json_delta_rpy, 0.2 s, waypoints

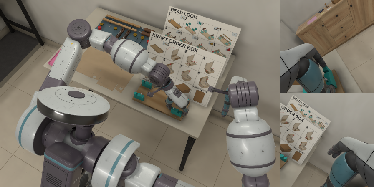R 545 -478 1127, 0 1 -100, 100 0 0, 119, tips 21 -14 152, 30 130 154, 6 130 155. L 536 -264 866, 0 -1 -100, 1 100 -1, 34, tips 21 -21 153, 21 -96 154, 9 -56 79. Base. Camera -93 -442 2068, 45 28 -85, 47 -88 -5

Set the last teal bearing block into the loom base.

{"right": {"position": {"x": 0.1, "y": 0.0, "z": 0.0}, "thumb": {"thumb_x": 0.0, "thumb_y": 0.1, "thumb_z": 0.0}, "index": {"index_x": 0.0, "index_y": -0.1, "index_z": 0.0}}, "left": {"position": {"x": 0.0, "y": -0.1, "z": -6.8}, "grip": 0.28, "thumb": {"thumb_x": -0.5, "thumb_y": 0.5, "thumb_z": 0.0}, "index": {"index_x": 0.0, "index_y": -0.5, "index_z": 0.5}, "middle": {"middle_x": 0.0, "middle_y": -0.1, "middle_z": 0.0}}, "base": {"forward": -0.1, "left": -0.1, "turn_left": 0.0}}
